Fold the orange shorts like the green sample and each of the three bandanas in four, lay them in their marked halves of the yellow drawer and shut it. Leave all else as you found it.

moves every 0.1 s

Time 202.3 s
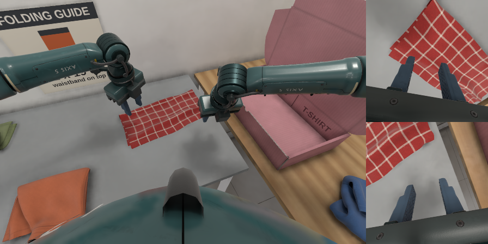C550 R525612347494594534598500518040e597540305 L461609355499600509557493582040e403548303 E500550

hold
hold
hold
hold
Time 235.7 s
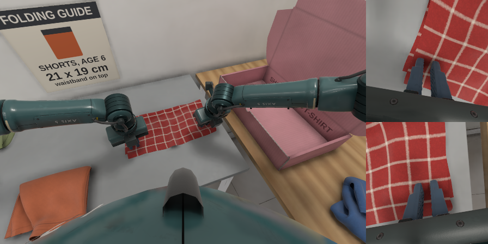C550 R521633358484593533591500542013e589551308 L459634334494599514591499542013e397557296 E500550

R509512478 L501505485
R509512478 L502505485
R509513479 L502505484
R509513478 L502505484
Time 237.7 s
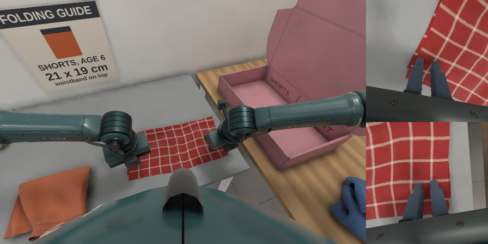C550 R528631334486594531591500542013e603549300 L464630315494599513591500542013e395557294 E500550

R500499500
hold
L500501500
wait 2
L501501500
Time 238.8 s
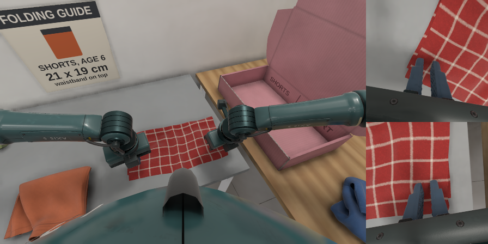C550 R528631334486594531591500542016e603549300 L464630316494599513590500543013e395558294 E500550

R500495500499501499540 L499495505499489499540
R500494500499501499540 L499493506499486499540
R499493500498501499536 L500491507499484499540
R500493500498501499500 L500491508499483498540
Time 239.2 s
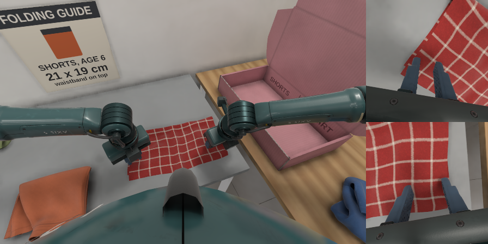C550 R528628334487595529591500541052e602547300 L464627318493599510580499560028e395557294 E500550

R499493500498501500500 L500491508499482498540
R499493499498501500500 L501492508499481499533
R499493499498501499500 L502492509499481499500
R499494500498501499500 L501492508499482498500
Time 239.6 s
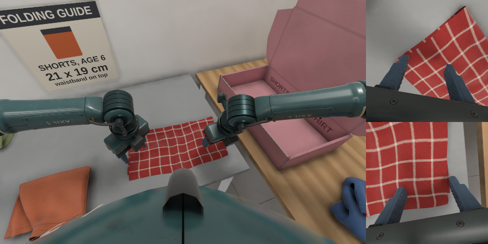C550 R527625333489596526592500539070e602546301 L464623322493600507561499580064e397557295 E500550

R499494500498501499500 L501492508500482498500
R499494499498501499500 L502493508499482499500
R499495499498501499500 L503494509499482499500
R498496499498501499500 L503495508499482498500
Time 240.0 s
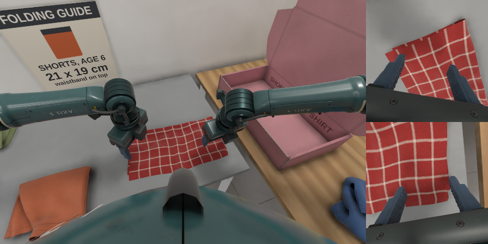C550 R527623333490597524592500538070e601544302 L465620325493600504540499591070e398557297 E500550

R498496499498501499500 L502495508499482498500
R498496499498501500500 L502496508499482498500
R498497500498501500500 L503497508500482499500
R498497499498501499500 L503498508500482499500
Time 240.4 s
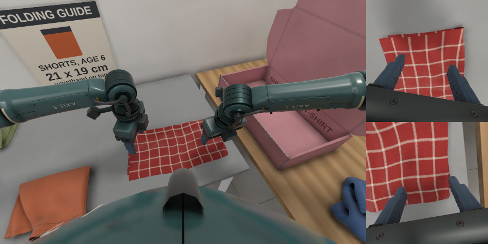C550 R526621333491597521593500537070e600543303 L466619328495600501514499599070e400557297 E500550

R498498499498501499500 L503498508499482499500
R498498499498502499500 L503499509499482498500
R498499499498502499500 L504500509500482499500
R497499499498501499500 L505500508501482499500
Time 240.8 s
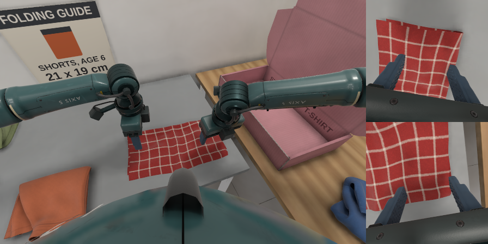C550 R525620332493598518594500535070e598543304 L467618332497600499484500599070e402558299 E500550

R496499498498501500500 L505500508501482500500
R496499498498501500500 L505500509500482500500
R496499498498501499500 L506500510500482499500
R495499498498501499500 L506500509500482499500
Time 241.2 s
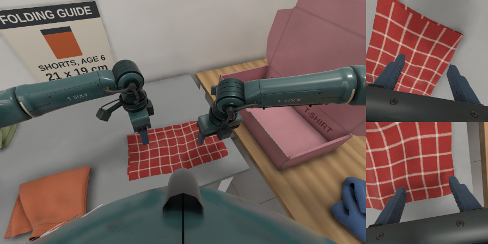C550 R524620332494599515594500533070e596543305 L470618336498600499458500591070e405560300 E500550

R494499498498502499500 L506500509501482499500
R494499498 L507500510501481500500
R493500497498501500500 L507500510500481500500
R492500497498501500500 L508500509500482499500
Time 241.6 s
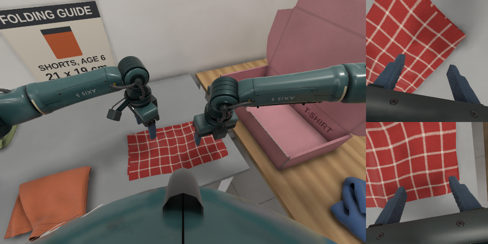C550 R521619331495599513595500531070e593543306 L473618340498600499435500576070e409561302 E500550

R492500497498501499500 L508500509501482499500
R492499497498502499500 L509500509501482500500
R491499496498502499500 L509500509500482500500
R491500496498501499500 L510500509500482499500
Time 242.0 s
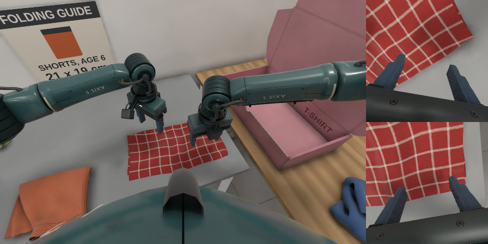C550 R518619329497599510596500529070e590543308 L476618344499600499417500556070e413562304 E500550

R491500496498501500500 L509500508501482499500
R491500497498501500500 L509500508501482499500
R490500496498501499500 L510500507500482500500
R488501495498502499500 L511501507500482500500
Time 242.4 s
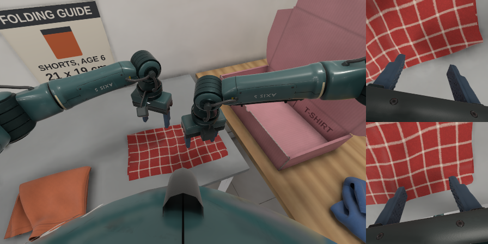C550 R514619328498600507596500528070e586544310 L480618347500600500405500531070e417563306 E500550

R487502495498502500500 L511502507500482500500
R485503495497502500500 L511504507500482500500
R482504494497502499500 L512506507500481500500
R481505494498502499500 L513507507500482500500
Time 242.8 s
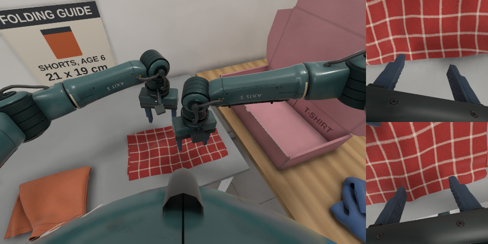C550 R507620325499600503597500525070e579545311 L485620350500600500400500504070e423564307 E500550

R481506493498501500500 L513508506500483500500
R482506493498501500500 L512507506500484500500
R485504495498501500500 L510506505501488500500
R490502497499501500500 L507504503501492500500
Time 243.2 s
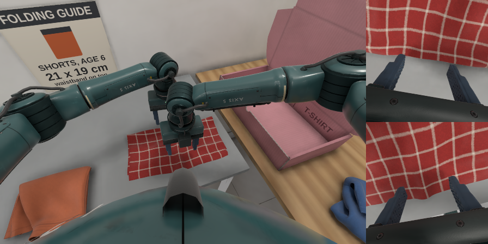C550 R500622323500600500597500523070e572548313 L490622353500600500402500482070e430566308 E500550

R495501498 L503502501500496500500
R498501499
hold
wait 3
L500499500
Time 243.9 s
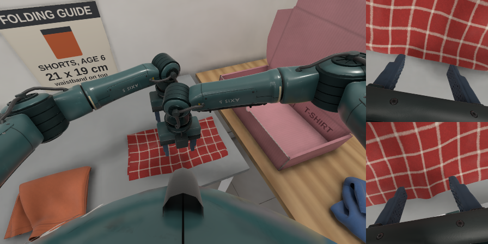C550 R498623322500600500597500523070e571548313 L491623353500600500402500478070e431566308 E500550

hold
hold
hold
R500503500 L500503500
R500507499 L501507500
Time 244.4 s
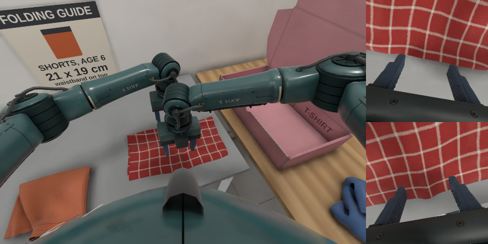C550 R498623322500600500597500522070e571548313 L491623353500600500402500478070e431566308 E500550

R500512499 L502513499
R500515499 L502516498500499500500
R500516499500500499500 L502518498
R500516499 L502517498
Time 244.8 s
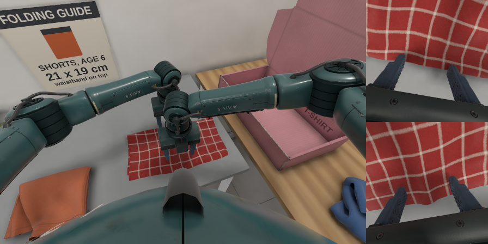C550 R498629322500600500597500522070e569551313 L492629352500600500403500477070e432569307 E500550

R500513499 L501514498
R501509499 L501510499
R500505499 L501505499
hold
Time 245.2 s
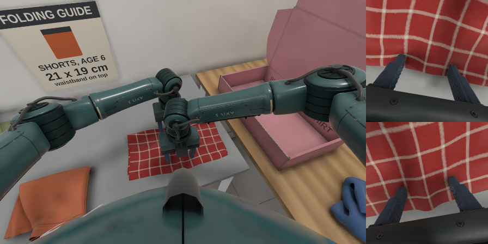C550 R499633321501600500597499522070e569554312 L492634352500600500403500477070e433570307 E500550

hold
hold
L500501500
R500502500 L500502500
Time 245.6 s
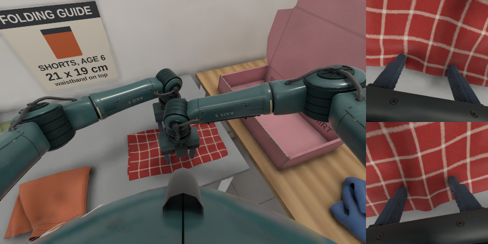C550 R498633321501600500597500522070e569554312 L493634352500600500403500477070e433570307 E500550

R500503500 L500503500
R500504500 L500504500
L500504501
L499505500
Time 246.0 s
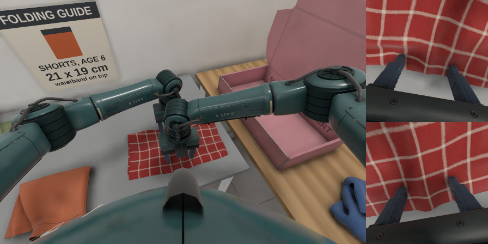C550 R498634321500600500597500522069e569554312 L493635352500600500403500477070e433571307 E500550

L499505500
R501503500
L499504500
L499504500500500499500
hold
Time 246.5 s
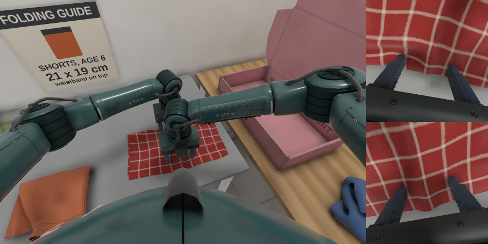C550 R498634321500600500597500522069e569554312 L493634352500600500403500477069e433571307 E500550

hold
R501503500500500499497 L499504500500500500497
hold
R501504500500501499497
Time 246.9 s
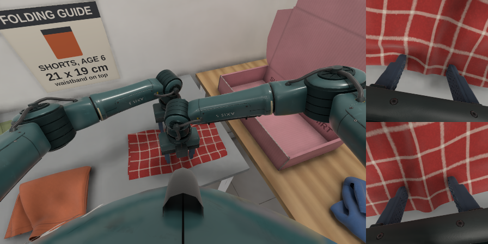C550 R498634321499600500597501522064e569554312 L492635352500600500403500477067e433571307 E500550

L500503500500500499497
R501503500500500499497
L500504500500500499497
R502503501500500498497
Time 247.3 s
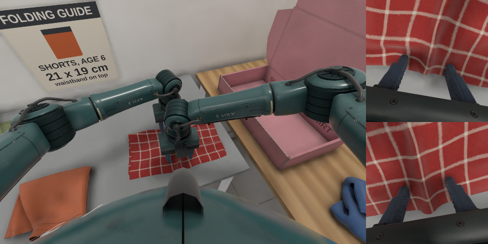C550 R498634321499600500598501522058e569554312 L492634352500600500403500477061e433571307 E500550

L501504500500500500497
R502504500500500499497
L500503500500500499497
R502504500500500499497 L500503500
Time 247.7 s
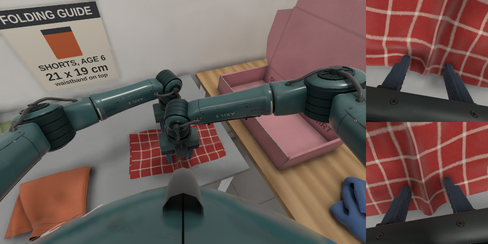C550 R498634321499600500598501522053e569554312 L492634352500600500403500477055e433571307 E500550

R502503500 L500504500500500500497
R502503500500500498497 L500504500500500500500
L500504500500500499497
R502504501500500499497
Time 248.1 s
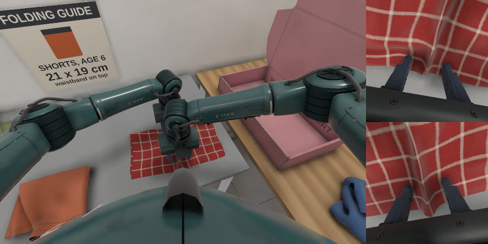C550 R498634321500600500598500522047e569554312 L492634352500600500403500477050e433571307 E500550

L500504500500500500497
R502504501500500499497
L500503500500500499497
R502503500500500499497 L500504500
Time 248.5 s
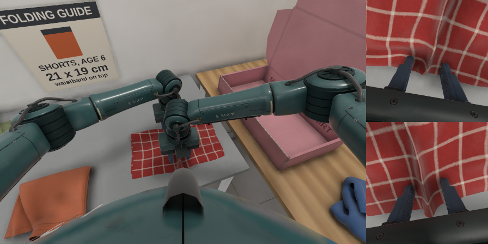C550 R498634321499600500597501522041e569554312 L492634352500600500403500477044e433571307 E500550

L500504500500500500497
R502503500500500499497
L501504500500500499497
R502504501500500499497
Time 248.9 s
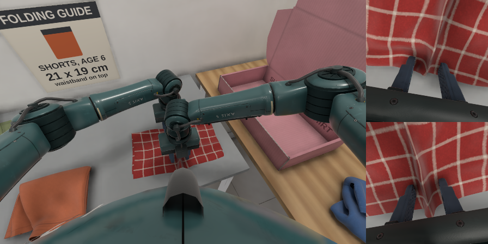C550 R498634321499600500598501522036e569554312 L492634352500600500403500477039e433571307 E500550

L500503500500500500497
R502503500499500499497 L500504500
L500504500500500500497
R501504500500500499497
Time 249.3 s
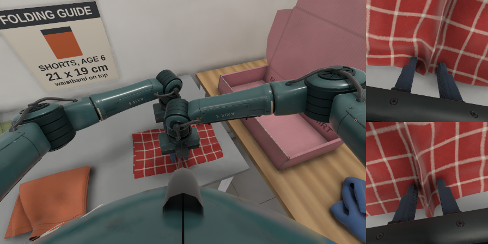C550 R498634321499600500597501522030e569554312 L492635352500600500403500477034e433571307 E500550

L500504500500500499497
R501504500500500499497
L500504500500500500497
R502503501500500499497
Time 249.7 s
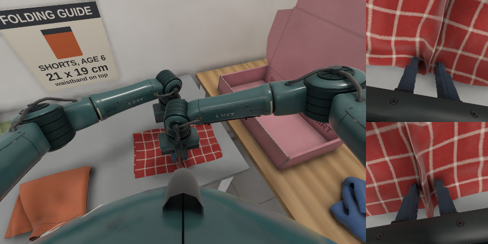C550 R498634321499600500597501522025e569554312 L492635352500600501403500477028e433571307 E500550

L500504500500500500497
R502504500500500499497
L500504500499500499497
R502503500500500499497
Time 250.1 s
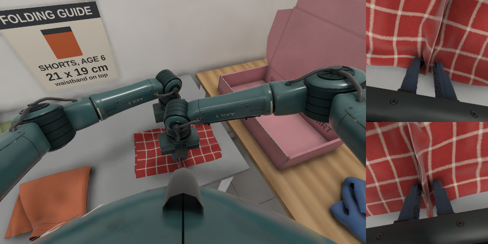C550 R498634321499600500597500522019e569554312 L492635352500600500403500477023e433571307 E500550

L500504500500500500497
R502504501499500499497
L500503499500500500497
R501504500500501499497
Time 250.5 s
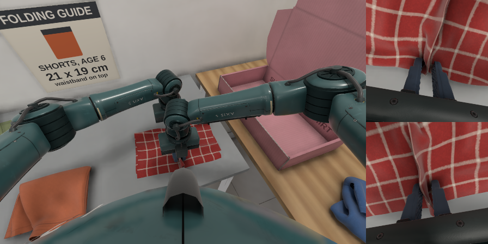C550 R498634321500600500597501522017e569554312 L492635352500600500403500477018e433571307 E500550

L500504500500500500497
R502503500500500499497
L500504500500500500497
R502504501500500499497
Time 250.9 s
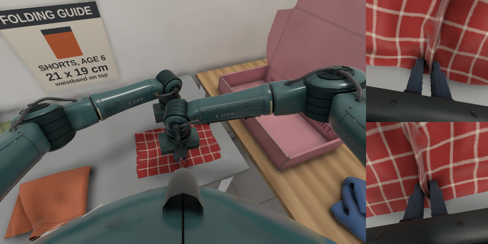C550 R498634321500600500598500522008e569554312 L492635352500600501403500477013e433571307 E500550

L500504500500500500497
R501504500500500499497
L500504500500500500497
R501503500
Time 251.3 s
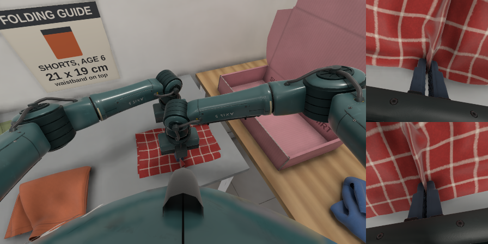C550 R498634321500600500598500522003e569554312 L493635352500600501403500477007e433571307 E500550

hold
hold
R501504500
hold
R501503500
hold
hold
R501504500
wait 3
R501504500499500500497 L499504499499500500497
hold
hold
R501504500500500499504
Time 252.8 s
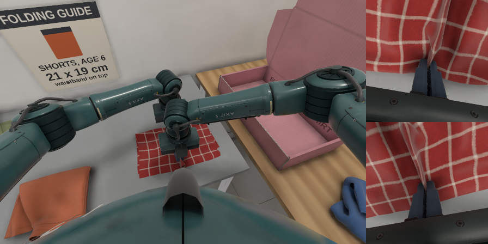C550 R498634321500600500598500522002e569554312 L493635352500600500403500477003e433571307 E500550

L500504500500500500500
L500504500500500500497
hold
hold
L499504500500500500504
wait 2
R501500500 L500500500
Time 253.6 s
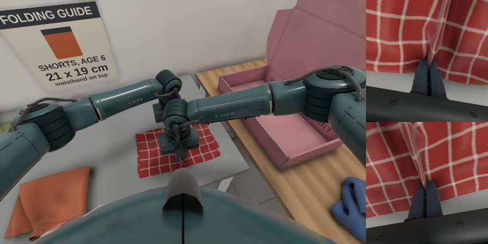C550 R498634321500600500598500522003e569554312 L493634352500600500403500477003e432571307 E500550

R501495500 L500496500
R501489500 L500489500
R501483500 L500482500
R501480500 L501479500
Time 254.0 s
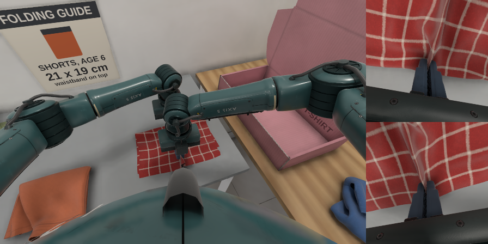C550 R499629321501600500598500522003e570552313 L493630352500600501403500477003e432569307 E500550

R501479500 L501479501
R500479500 L501479501
R501481500 L500481500
R500486500 L500486500
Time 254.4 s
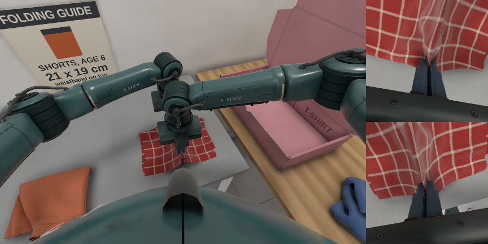C550 R499620321501600500598499522003e571547313 L493621352500600500403500477003e431565308 E500550

R500490500 L500490500
R500495500 L501495500
L500498500
R500500500
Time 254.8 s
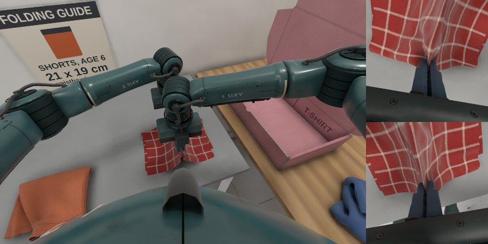C550 R499618321501600500598499522003e571545313 L493619352500600500403500477003e431564309 E500550

hold
hold
R501495499 L501495500500500499500
R503489499500500499500 L502489499
R505481499500499498500 L504481498501500498500
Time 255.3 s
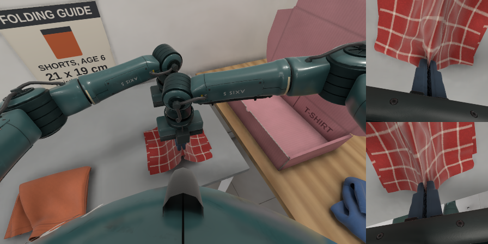C550 R500615321502600500597498522003e572544313 L494615352501600500403501477003e430563309 E500550

R507476498501499497500 L507477498501499497500
R510474498501499497500 L509474499500499496500
R513475499501499496500 L511475499500499496500
R514477500501499496500 L513477499501499496500
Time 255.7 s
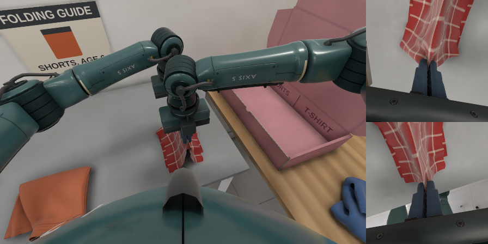C550 R504604320506600502597493524003e575537313 L498605351507600502403507476003e430560310 E500550

R515481499501498496500 L514481499501499496500
R517485500501498495500 L515485499501499495500
R520488500501498494500 L517488500501498495500
R523489501501499494500 L520489501502498494500
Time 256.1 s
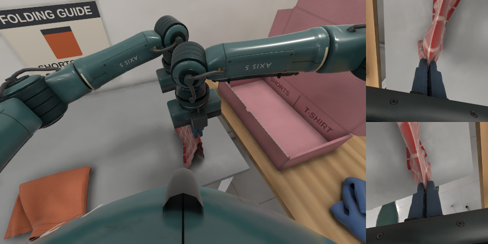C550 R512598320514599504595486527003e578532312 L504599351514599503405514473003e433558311 E500550

R526490502501499494500 L523491501502498494500
R528492503501498494500 L525492502502498494500
R529494503502498494500 L527493503502498494500
R530495504502498493500 L527495503502498494500
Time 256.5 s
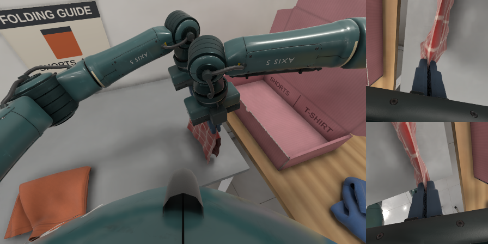C550 R524594322522597507593477528003e585529309 L515595352522597507407523471003e438557312 E500550

R529497504502498493500 L526497503502499493500
R528499505502499494500 L525499504502499493500
R527500505501499494500 L525500505502499494500
R527500505501499493500 L526501506502499494500
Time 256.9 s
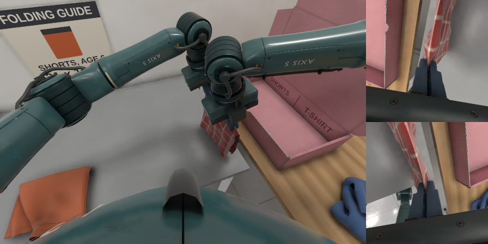C550 R536594324530595510590468530003e592527306 L526595354531595509410532471003e444558312 E500550

R527501506502500493500 L526501506503499494500
R525501506502500494500 L524501506503499494500
R523501506502499495500e509495494 L522502506502499494500
R518501505502499496500 L518502505501500496500
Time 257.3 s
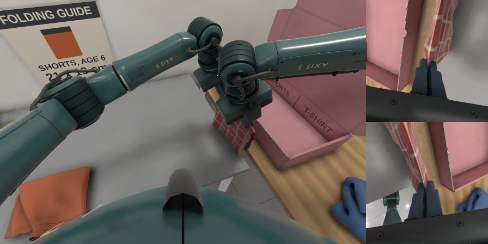C550 R546595326538592513587460529003e596526304 L536596356539591513413541471003e450559312 E500550

R513502503501500497500 L513501503501500497500
R507501501
R502500500500500499500 L501501501
R500500500
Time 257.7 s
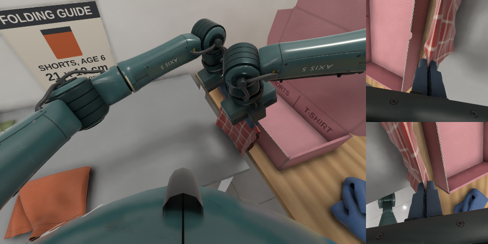C550 R549595327540591514586458529003e598526303 L539596357540591513414542471003e453559311 E500550

L500500500
hold
hold
hold
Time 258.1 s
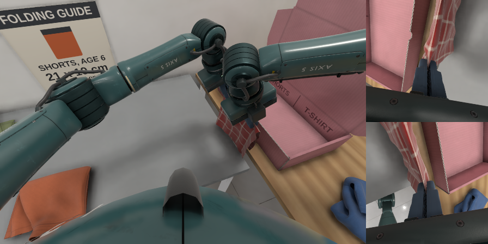C550 R549595327540591514586458529003e598526303 L539596357540591513414542471003e453559311 E500550

hold
hold
hold
hold
hold
